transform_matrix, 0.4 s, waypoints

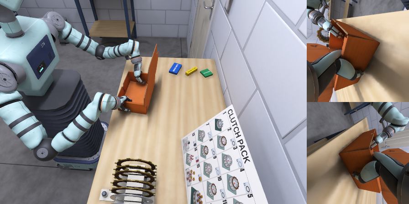R 515 -115 24, 45 -4 -89, 14 99 2, 4, tips 12 33 102, 17 49 104, 3 50 104. L 564 113 19, 46 8 -89, 8 99 13, 4, tips 10 -32 103, 16 -49 103, 3 -49 104. Base. Camera 691 -652 745, -6 63 -77, 100 7 -1
right matrix: -0.883 0.138 0.448 0.515 0.134 0.990 -0.042 -0.115 -0.449 0.023 -0.893 0.024; gripper: 0.004; thumb: 0.012 0.033 0.102; index: 0.017 0.049 0.104; middle: 0.003 0.050 0.104
left matrix: -0.886 0.082 0.457 0.564 0.133 0.988 0.081 0.113 -0.445 0.133 -0.886 0.019; gripper: 0.004; thumb: 0.010 -0.032 0.103; index: 0.016 -0.049 0.103; middle: 0.003 -0.049 0.104
base: 0.000 0.000 0.000

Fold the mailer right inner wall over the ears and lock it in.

right matrix: -0.883 0.120 0.454 0.516 0.132 0.991 -0.006 -0.115 -0.451 0.055 -0.891 0.007; gripper: 0.000; thumb: 0.014 0.038 0.100; index: 0.017 0.044 0.102; middle: 0.004 0.047 0.103
left matrix: -0.884 0.078 0.460 0.565 0.134 0.987 0.090 0.115 -0.447 0.141 -0.883 0.015; gripper: 0.000; thumb: 0.014 -0.049 0.096; index: 0.016 -0.038 0.099; middle: 0.004 -0.045 0.102
